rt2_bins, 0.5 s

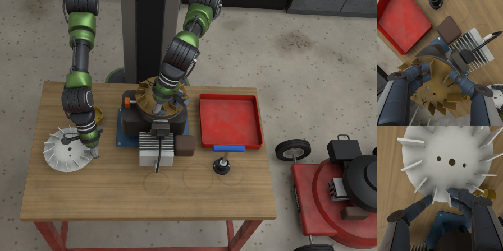R 609 -190 79, -15 -8 -99, -88 -45 17, 29, tips 0 -22 144, 12 23 146, -12 25 146. L 546 68 239, -12 13 -98, 71 -68 -17, 28, tips 0 23 144, 12 -23 146, -12 -22 146. Base. Camera 1284 -2 1319, -53 10 -84, 3 99 10

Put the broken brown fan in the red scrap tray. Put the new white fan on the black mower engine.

0 102 150 211 129 126 185 229 128 135 124 128 122 126 128 123 126 123 185 145 126 129 128 227 128 128 128 128 128 128 128 128 128 128 128 128
